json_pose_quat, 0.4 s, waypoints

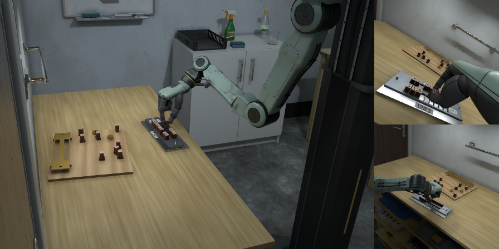R 445 -365 65, 18 15 -97, 98 8 20, 1, tips 20 43 149, 22 72 151, 8 53 77, -13 51 68. Base. Camera 795 1110 774, -26 -86 -43, -96 26 4
{"arm": {"position": [0.445, -0.365, 0.065], "rotation": [0.015, 0.666, 0.736, 0.119], "gripper": 0.001, "thumb": [0.020, 0.043, 0.149], "index": [0.022, 0.072, 0.151], "middle": [0.008, 0.053, 0.077], "ring": [-0.013, 0.051, 0.068]}, "base": [0.000, 0.000, 0.000]}

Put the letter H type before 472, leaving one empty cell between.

{"arm": {"position": [0.442, -0.367, 0.057], "rotation": [0.012, 0.666, 0.737, 0.117], "gripper": 0.000, "thumb": [0.021, 0.053, 0.146], "index": [0.023, 0.062, 0.148], "middle": [0.008, 0.053, 0.076]}}
